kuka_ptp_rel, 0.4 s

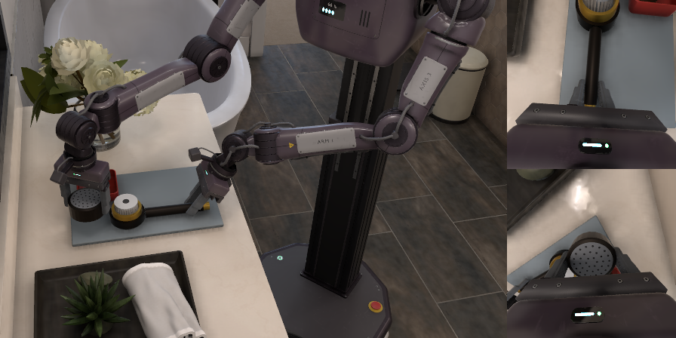R joints 34 11 13 50 -15 -84 -22, 598 -370 85, 0 0 -100, 35 -94 0, 82. L joints 24 -4 -76 64 -4 -46 41, 409 -214 27, 40 -37 -84, -68 -73 0, 24. Torso joints 898. Base. Camera 1317 484 1057, -68 -39 -62, -54 84 6

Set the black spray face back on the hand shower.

R: PTP_REL {A1 -5.20, A2 -1.26, A3 3.97, A4 10.51, A5 -22.86, A6 -5.57, A7 -20.48}
R: GRIP(70.6)
L: GRIP(13.0)
